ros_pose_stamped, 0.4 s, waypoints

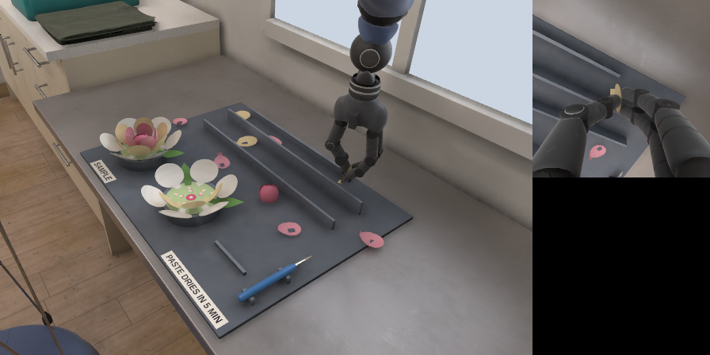R 653 -651 78, 1 0 -100, 6 -100 0, 0, tips 0 -11 177, 15 8 178, -15 7 178. Base. Camera -132 -900 634, 69 41 -60, 53 -85 3
pose: {position: {x: 0.6534, y: -0.6512, z: 0.0784}, orientation: {x: -1.000, y: -0.028, z: -0.005, w: 0.000}}
gripper: {position: 0.0000}
thumb: {thumb_x: 0.0000, thumb_y: -0.0112, thumb_z: 0.1769}
index: {index_x: 0.0152, index_y: 0.0082, index_z: 0.1782}
middle: {middle_x: -0.0152, middle_y: 0.0071, middle_z: 0.1782}
base: {forward: 0.0000, left: 0.0000, turn_left: 0.000}

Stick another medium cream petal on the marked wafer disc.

pose: {position: {x: 0.6528, y: -0.6505, z: 0.0966}, orientation: {x: -1.000, y: -0.028, z: -0.004, w: 0.000}}
thumb: {thumb_x: 0.0000, thumb_y: -0.0082, thumb_z: 0.1759}
index: {index_x: 0.0152, index_y: 0.0055, index_z: 0.1773}
middle: {middle_x: -0.0152, middle_y: 0.0040, middle_z: 0.1774}
